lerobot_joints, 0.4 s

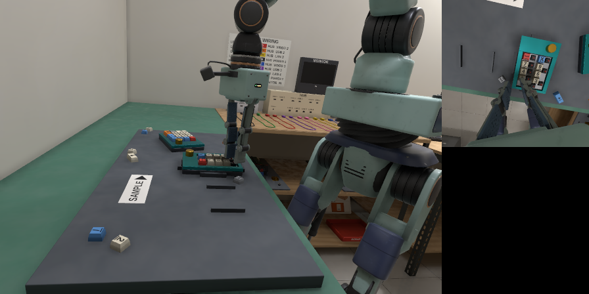R joints -8 35 -22 124 29 26 -39, 417 -72 79, 0 0 -100, 4 -100 0, 26. Torso joints 408. Camera 748 374 253, -52 -80 -29, -85 52 10
{"j1.pos": -7.9, "j2.pos": 34.9, "j3.pos": -21.5, "j4.pos": 123.8, "j5.pos": 29.1, "j6.pos": 26.2, "j7.pos": -39.0, "grip.pos": 19, "t1.pos": 408.3}

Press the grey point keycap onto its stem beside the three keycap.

{"j1.pos": -8.3, "j2.pos": 36.1, "j3.pos": -15.9, "j4.pos": 122.9, "j5.pos": 24.6, "j6.pos": 24.1, "j7.pos": -47.6, "grip.pos": 19, "t1.pos": 408.3}
